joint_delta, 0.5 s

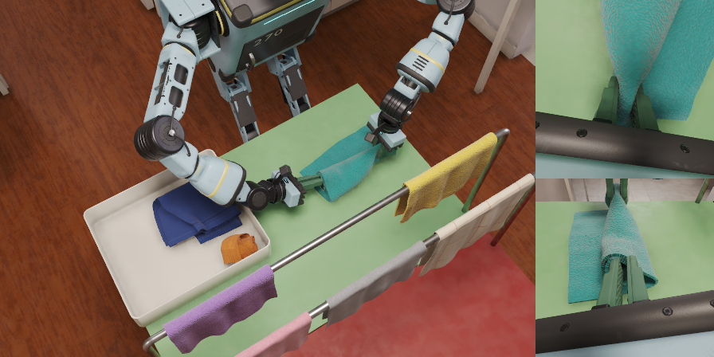R joints 110 45 -134 96 -152 -34 -157, 470 -120 855, 9 93 -35, 97 0 25, 8. L joints 116 26 -121 100 91 -51 -19, 472 96 825, 1 -17 -99, -100 0 -1, 15. Torso joints 443. Base. Camera 1150 -612 2372, -44 22 -87, 51 86 -4

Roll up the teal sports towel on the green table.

R502505496496495491503501 L500506499503500500496495 B500500500
